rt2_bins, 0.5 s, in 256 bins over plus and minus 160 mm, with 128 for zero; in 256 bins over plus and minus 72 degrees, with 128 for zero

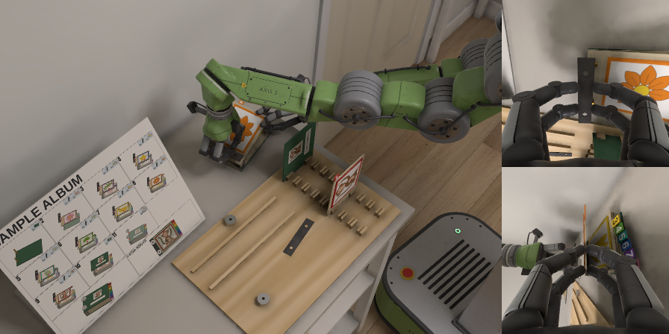R 549 409 69, 43 88 -21, 12 -29 -95, 0, tips 19 -7 146, 18 9 146, -18 8 146, -18 -7 146. L 537 549 60, 0 0 -100, 34 -94 0, 16, tips 18 16 130, 18 -16 130, -18 -16 130, -18 16 130. Base. Camera -231 1064 1236, 47 -37 -80, -63 -78 -1

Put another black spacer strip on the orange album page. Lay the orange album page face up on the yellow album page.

0 128 128 126 123 130 127 218 128 120 128 128 136 128 128 135 128 128 119 129 136 120 116 129 128 127 252 128 128 128 128 128 128 128 128 128 128 128 128 128 128 128
